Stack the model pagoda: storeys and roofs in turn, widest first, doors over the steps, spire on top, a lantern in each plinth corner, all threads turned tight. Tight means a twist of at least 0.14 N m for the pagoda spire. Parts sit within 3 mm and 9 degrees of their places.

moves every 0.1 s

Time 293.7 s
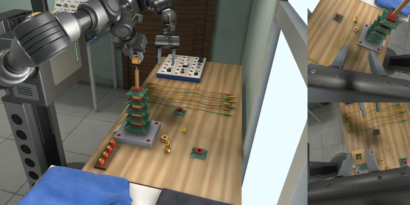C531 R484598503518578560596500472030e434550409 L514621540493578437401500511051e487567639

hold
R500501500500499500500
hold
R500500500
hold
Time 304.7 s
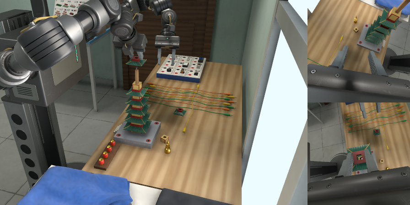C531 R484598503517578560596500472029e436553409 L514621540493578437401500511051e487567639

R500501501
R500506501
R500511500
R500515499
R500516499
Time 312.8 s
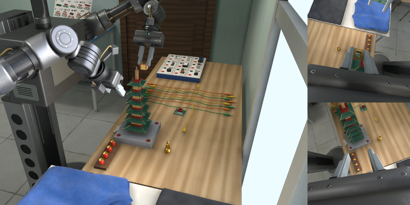C531 R468611454528578556590500456046e399570378 L489601495482577439404500528025e495554601

L478491517501499500500
L489496509
hold
L500500500
hold
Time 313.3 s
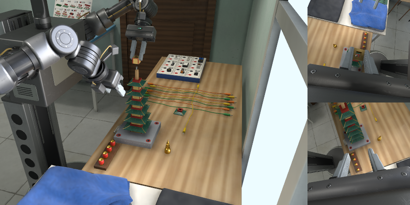C531 R469611454528578556590500456046e399570378 L483599500483578440404500527025e494552605

hold
L499506500
L499512500
L500517500
L500518500
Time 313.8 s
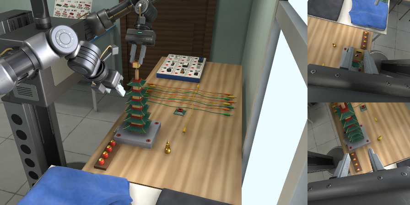C531 R468611454528578556590500456046e399570378 L483603499483578440404500528025e495554605

L500518500
L500519500
L500521500e505509500
L500522500
L500518500
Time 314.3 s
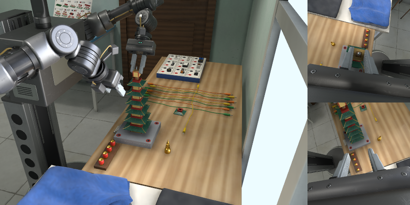C531 R468610454528578556590500456046e399570378 L483613499483578440404500528025e497559605

L499514500
L499507500
hold
hold
L500500500500500500517
hold
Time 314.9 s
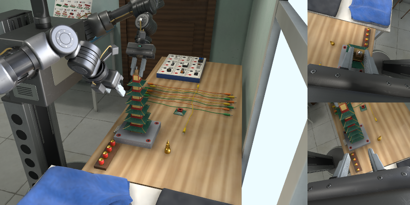C531 R468611454528578556590500456046e399570378 L483617499483578439404500527025e498562605

hold
hold
hold
hold
L501494505
L504485514
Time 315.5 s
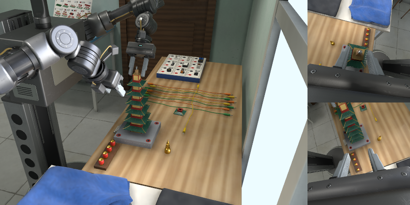C531 R469611454528578556590500456046e399570378 L483615501483578439404500527042e498562605

L508480524
L512483530
L518499530
L525522524
L529541521500499501500e504527519
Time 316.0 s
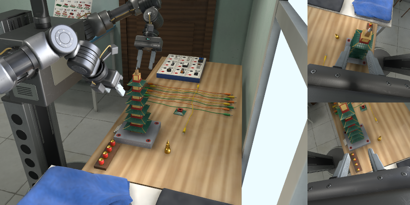C531 R468610455528578556590500456046e399570378 L492616514483578439404500527042e496563618

L531547519e504528517
L531547521499500500500e503529517
L531546522e503529514
L531545523e502527513
L531545524500501500500e501524510
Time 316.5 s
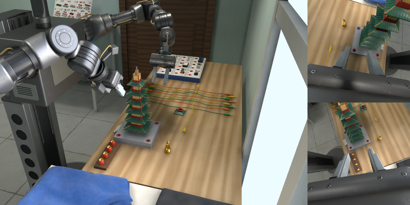C531 R468610454528578556590500456046e399570378 L508639524482577438404500527042e497578626

L531544525500502500500
L531543526500503500500
L531542526501503499500
L531542527501503499500
L531541526501504499500
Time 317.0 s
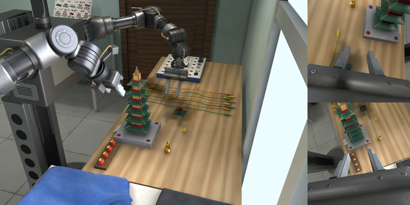C531 R468611454528578556590500456046e399570378 L524661538479577440406500533042e498588628

R500500500 L530540526501504500500
L527535523501503500500
L520526519501502499500
L512516512500502499500
L505507505
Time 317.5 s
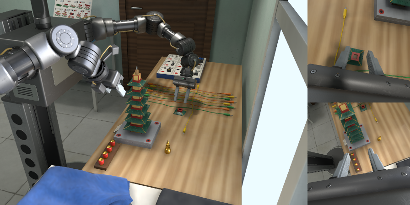C531 R469611455528578556590500456046e399570378 L534675547476577441407500538042e501595623

hold
hold
hold
L501512500
L501524500
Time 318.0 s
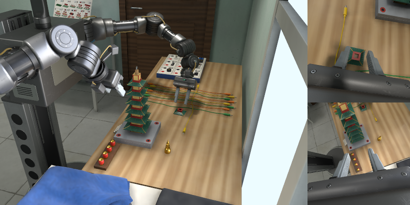C531 R468610454528578556590500456046e399570378 L535678547476578442407500538042e501596622

L500529500
L501524499
L500514500
hold
L500500500
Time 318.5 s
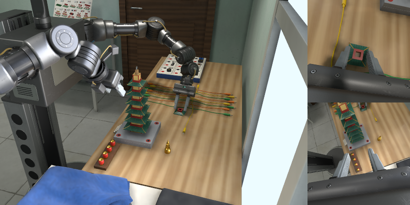C531 R469611454528578556590500456046e399570378 L535686547476578442407500538042e502602620

L500500500500500500460
L500500500501500500460
L500500500501500500460
hold
L500499500500500500472
hold
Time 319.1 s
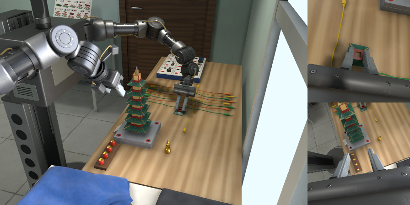C531 R468611454528578556590500456046e399570378 L535686547476578442407500538024e502602619

hold
L500500500
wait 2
L500487500
L499473500
L498462499
L496459497
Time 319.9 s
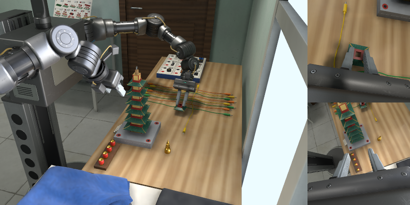C531 R469611454528578556590500456046e399570378 L535677547476578442407500538024e501596622

L491457492500501500500
L485456487
L481453483500501500500
L479452482
L478450481501501500500e495471500
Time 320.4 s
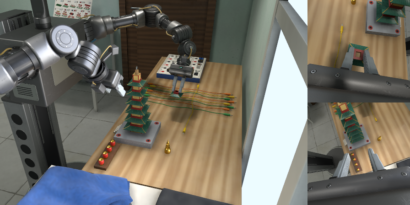C531 R469611454528578556590500456046e399570378 L527654540476578442408500538024e499584625

L478450481e495471498
L478450481500502500500e495472496
L478451481500502500500
L478450481
L477451480
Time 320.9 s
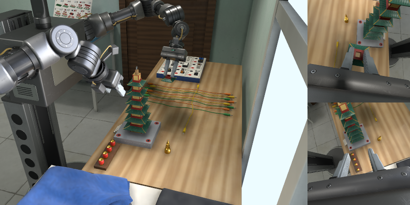C531 R469611454528578556590500456046e399570378 L516629531476579444409501540024e496570624

L476452479
L475454478501500500500
L473456476
L471459473500499500500
L468464469499497501500
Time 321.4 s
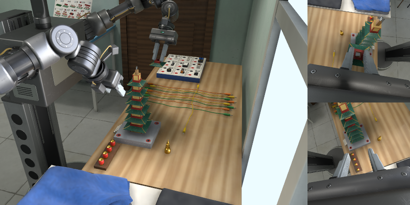C531 R468611454528578556590500456046e399570378 L503606519476580444408500540024e494558617

L465470467499495501500
L463480465499494501500
L465489465498493500500e500489479
L471497471498493500500
L479502479498495501500
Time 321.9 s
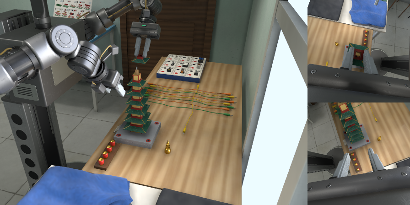C531 R468610454528578556590500456046e399570378 L486597502482579441404500530024e493552607

L489502489499497501500
L497501497
hold
hold
hold
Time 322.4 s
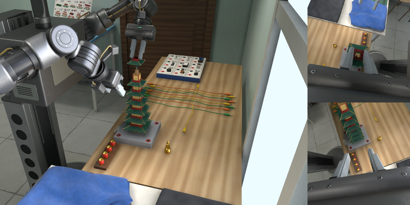C531 R468611454528578556590500456046e399570378 L483598500483578440404500527024e494552605

L500506500
L500512500
L500515501
L500515501
L500515500
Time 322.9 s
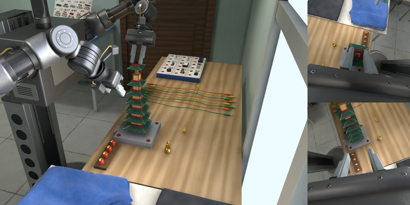C531 R469611454528578556590500456046e399570378 L483604500483578440404500527024e495555605

L500515500
L500515500
L500514500
L499509500
hold
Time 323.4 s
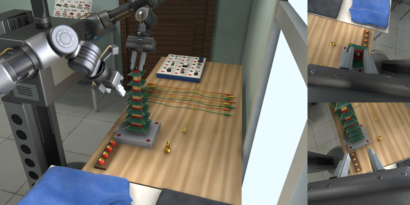C531 R469611454528578556590500456046e399570378 L483610500483578440404500527024e497559605

hold
L499500500500500500517
hold
hold
hold
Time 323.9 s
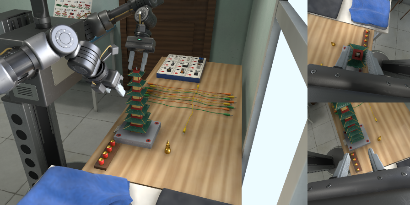C531 R468611454528578556590500456046e399570378 L483610500483578440404500527041e497559605

R501502501500500501492 L501498502
R508511503497499502500 L504491510
R517523507494496503500e527493512 L507483521
R525534511490494504500 L512476532
R530540513488493504500 L517475539500499500500
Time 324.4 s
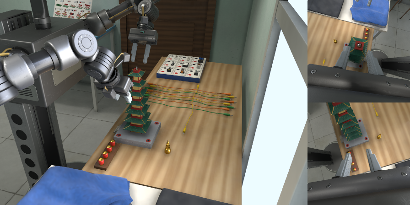C531 R474619457522583552592500461038e409568382 L485604507483578440404500527041e495558612

R532543513487493504500 L526481542500497500500e485496538
R533545512487493504500 L532491541500495500500e486500536
R533545512487492504500 L537498540500494500500
R533544512486492504500 L539501539500493500500
R534544512486492503500 L539502538500493500500
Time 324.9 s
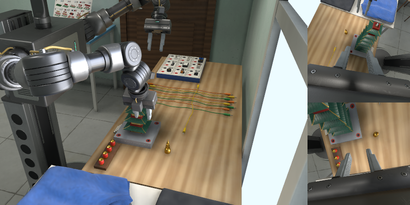C531 R493643463507595531597501475038e437569400 L504600529489577438402500517041e489559630

R533544512486493502500 L535502535501494500500
R533544512486493502500 L528501528501495500500
R533543511486492502500 L520501519501496500500
R533542511487492501500 L511501510
R532539511487493501500
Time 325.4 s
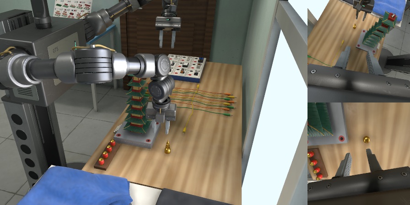C531 R508663469501599512599501487038e458575428 L515600540493578438401500511041e486561636

R526531509489495500500
R518521506492496500500
R509511502
hold
R501500499500500499500
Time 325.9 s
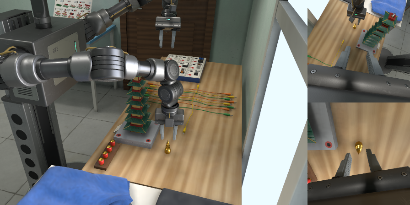C531 R516673471499600500600501493038e465582444 L515600540493578438401500511041e486561636

hold
hold
R499511500
R499523499
R499531498
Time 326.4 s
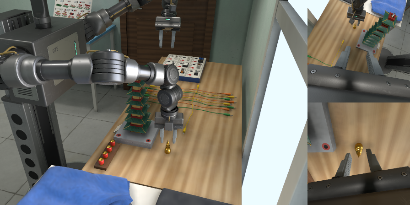C531 R516677471500600500600500493038e465584444 L514600540493578438401500511041e486561636

R500531499
R500528500
R500523501
R499513500
R499505499
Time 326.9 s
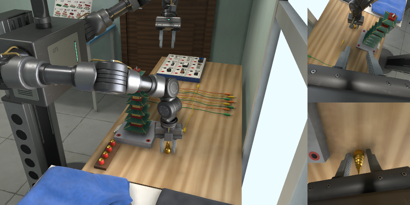C531 R516690471500600500600500493038e466593445 L515600540493578438401500511041e486561636

R500500499
R500500500500500500462
hold
hold
hold
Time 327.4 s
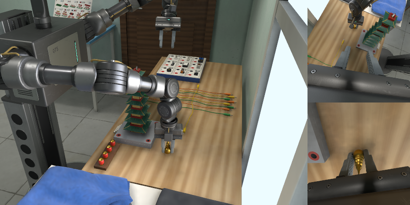C531 R516690471500600500600500493025e466593445 L515600540493578438401500511041e486561636

hold
hold
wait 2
R500485500
R500470500
R499460500
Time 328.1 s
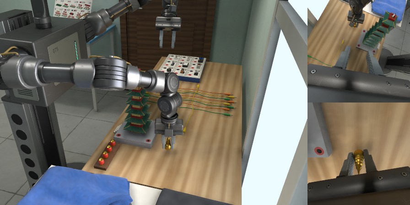C531 R516683471500600500600500493025e466589444 L515600540493578438401500511041e486561636

R497458501
R495457501500498500500
R493456501500497500500
R488453503499495500500
R483449504499493500500
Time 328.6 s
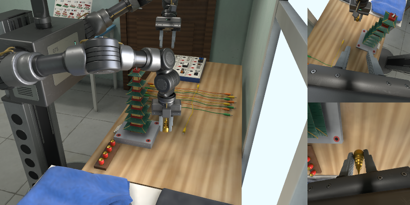C531 R512660472501600499600499499025e462573441 L515600540493578438401500511041e486561636

R478447505499491501500
R477445505499491501500e481456495
R477445506499490501500e477451501
R476445506500490500500e475452502
R476445509500490500500e474455504
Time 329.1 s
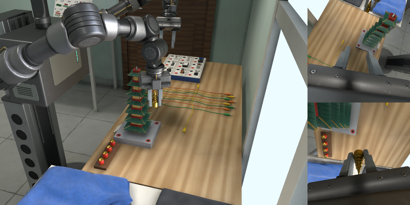C531 R500633475501600498599499515025e452551440 L515600540493578438401500511041e486561636

R476446513500489501500e472455510
R476447519500487501500e472457516
R477450524500486501500
R480457532501485501500
R483463537501485501500
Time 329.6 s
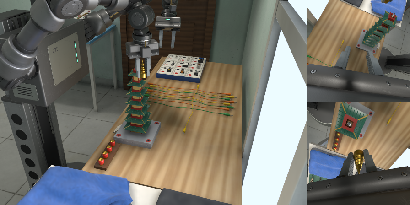C531 R489608487501600499592500538025e439531447 L514600540493578438401500511041e486561636

R487475534501487501500
R492485527501491500500
R496494515501495500500
hold
hold
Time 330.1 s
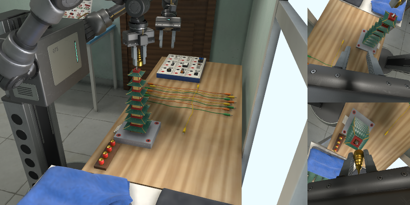C531 R486602496500600500587500549025e436527455 L515600540493578438401500511041e486561636

hold
hold
R496501506
R493502512
R492502513
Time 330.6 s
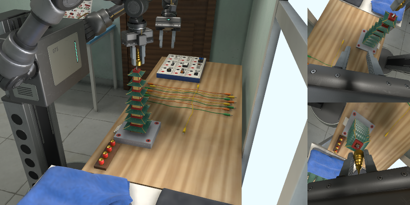C531 R485603499500600500588500548025e437527455 L515600540493578438401500511041e486561636

R493502511
R496503506
R498504502
R499504500
R500505500
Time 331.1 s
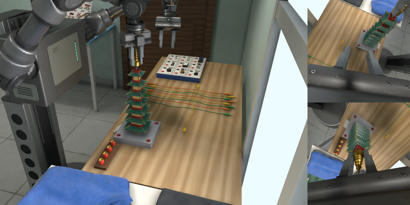C531 R483605501500600500587500548025e437528456 L515600540493578438401500511041e486561636

R500505500
R500505500
R500505500
R499506500
hold
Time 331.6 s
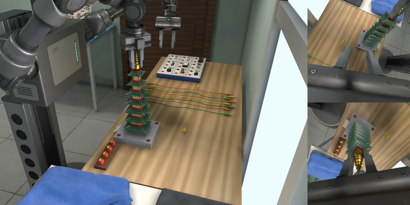C531 R483608501501600500588500548025e439529455 L515600540493578438401500511041e486561636

hold
hold
R499500500501521501500
R499500500501543501500e502502499
R499500500500554500500
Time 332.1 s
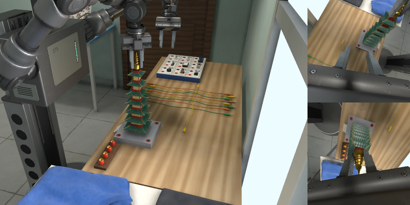C531 R483608501500600500599500513025e440530454 L515600540493578438401500511041e486561636

R499500500500555500500e500499501
R499500500500555500500
R499500500500556500500e499499501
R499500500500556501500
R499500500500555500500e498498501
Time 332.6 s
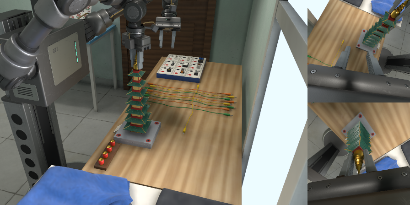C531 R483608501500600500567500426025e440531454 L515600540493578438401500511041e486561636

R499500500500555500500
R498500500501555500500e499498500
R498500500501556501500
R498500501500556501500e499499501
R498500501500556501500
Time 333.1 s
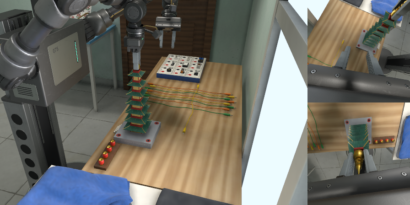C531 R484608501500600500477500403025e440531454 L515600540493578438401500511041e486561636

R498500501500555500500e498499501
R498500501500555500500e500500500
R498500501500555500500e498498501
R499500501501556501500
R499499501501556501500e500500500
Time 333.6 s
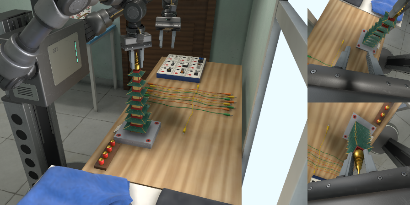C531 R483608501500600500407500463025e440531454 L515600540493578438401500511041e486561636

R499499501501555500500
R499499501500555500500e498498501
R499499501500555500500e500500501
R499499501500555500500e498498502
R499499501500556501500e501501500
